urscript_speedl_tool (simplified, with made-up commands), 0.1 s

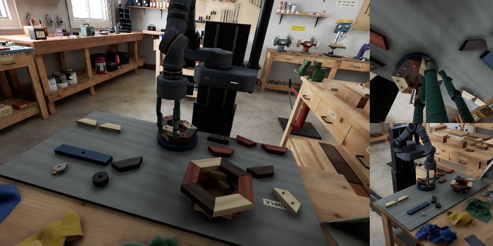R -27 363 622, 0 100 1, -43 1 -90, 52. Base. Camera 459, 4 47 88, 100 -8 0

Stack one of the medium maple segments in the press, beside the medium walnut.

speedl(in_tool([0.000, 0.000, 0.000, 0.00, 0.00, 0.00]), a=5)
rq_move(170)
set_base([0.000, 0.000, 0.00])
